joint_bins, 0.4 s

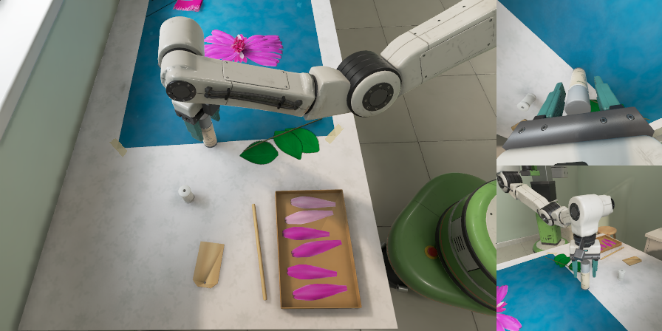R joints -67 62 20 51 -19 -110 -142, 724 523 74, -1 0 -100, 21 -98 0, 56. Torso joints 308. Camera 337 729 651, 36 -30 -88, -71 -70 -5

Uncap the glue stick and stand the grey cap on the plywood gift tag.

117 97 118 189 123 141 98 152 128
